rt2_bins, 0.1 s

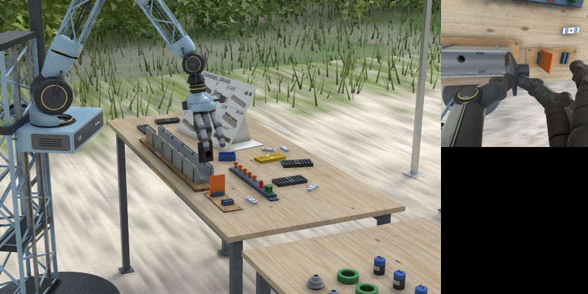R 606 41 177, 13 -11 -98, 51 -85 16, 0, tips 0 -11 175, 30 95 176, 0 12 177, -30 94 176. Base. Camera 1034 -2410 925, -14 94 -30, 99 15 0

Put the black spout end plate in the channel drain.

0 128 128 128 128 128 128 255 128 128 128 128 128 128 128 128 128 128 128 128 128 128 128
